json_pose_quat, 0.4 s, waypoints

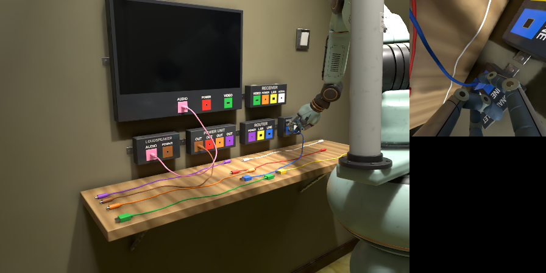R 519 -309 896, 67 -1 -74, 74 -3 67, 23, tips 0 29 102, 15 1 145, -15 2 146. Base. Camera -368 763 1171, 81 -54 -22, -56 -83 -1
{"arm": {"position": [0.519, -0.309, 0.896], "rotation": [0.253, 0.672, 0.648, 0.254], "gripper": 0.023, "thumb": [0.000, 0.029, 0.102], "index": [0.015, 0.001, 0.145], "middle": [-0.015, 0.002, 0.146]}, "base": [0.000, 0.000, 0.000]}

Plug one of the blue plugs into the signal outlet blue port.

{"arm": {"position": [0.527, -0.309, 0.896], "gripper": 0.009, "index": [-0.005, -0.002, 0.135], "middle": [0.005, -0.002, 0.136]}}
